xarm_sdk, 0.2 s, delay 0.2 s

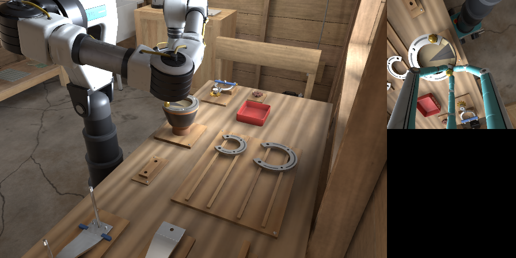R 232 189 136, 0 0 -100, -61 79 0, 20, tips 0 -18 199, 11 6 197, -16 10 199. Camera 754 -690 630, -39 75 -54, 89 46 1
arm.set_servo_cartesian([231.6, 189.3, 136.0, -179.8, 0.2, -142.3])
arm.set_gripper_position(97)
arm.move_thumb(0.0, -17.7, 199.3)
arm.move_index(10.8, 6.2, 197.3)
arm.move_middle(-15.9, 10.2, 199.4)

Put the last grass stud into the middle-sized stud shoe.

arm.set_servo_cartesian([237.6, 189.4, 136.9, -179.7, 0.2, -78.8])
arm.set_gripper_position(109)
arm.move_thumb(0.0, -18.5, 199.3)
arm.move_index(13.8, 8.2, 198.3)
arm.move_middle(-15.1, 9.5, 199.3)
